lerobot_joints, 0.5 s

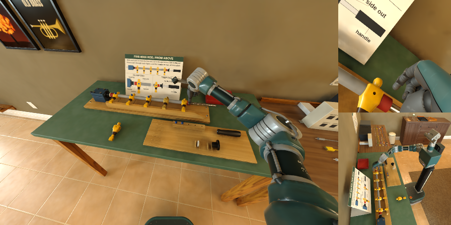R joints 74 32 -67 82 44 -81 55, 699 -136 96, 0 0 -100, 98 -18 0, 28, tips 15 17 124, 15 76 125, 6 44 74, -10 40 66, -21 39 59. Torso joints 655. Base. Head 0 44. Camera 145 -11 529, 71 0 -70, 0 -100 -1
{"j1.pos": 74.4, "j2.pos": 32.4, "j3.pos": -66.5, "j4.pos": 81.9, "j5.pos": 43.8, "j6.pos": -80.7, "j7.pos": 54.5, "grip.pos": 29, "thumb_x.pos": 14.7, "thumb_y.pos": 17.1, "thumb_z.pos": 124.2, "index_x.pos": 14.9, "index_y.pos": 76.5, "index_z.pos": 125.2, "middle_x.pos": 6.2, "middle_y.pos": 43.6, "middle_z.pos": 73.8, "ring_x.pos": -9.7, "ring_y.pos": 40.1, "ring_z.pos": 65.7, "little_x.pos": -21.4, "little_y.pos": 39.4, "little_z.pos": 59.4, "t1.pos": 654.6, "forward.pos": 0.0, "left.pos": 0.0, "turn_left.pos": 0.0, "pan.pos": -0.1, "tilt.pos": 44.0}

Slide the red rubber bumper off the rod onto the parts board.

{"j1.pos": 72.2, "j2.pos": 32.4, "j3.pos": -67.0, "j4.pos": 81.8, "j5.pos": 42.3, "j6.pos": -78.9, "j7.pos": 55.3, "grip.pos": 18, "thumb_x.pos": 14.7, "thumb_y.pos": 24.7, "thumb_z.pos": 124.2, "index_x.pos": 15.0, "index_y.pos": 67.6, "index_z.pos": 125.3, "middle_x.pos": 6.2, "middle_y.pos": 43.7, "middle_z.pos": 73.7, "ring_x.pos": -9.8, "ring_y.pos": 40.3, "ring_z.pos": 65.6, "little_x.pos": -21.4, "little_y.pos": 39.5, "little_z.pos": 59.3, "t1.pos": 654.6, "forward.pos": 0.0, "left.pos": 0.0, "turn_left.pos": 0.0, "pan.pos": -0.1, "tilt.pos": 44.0}
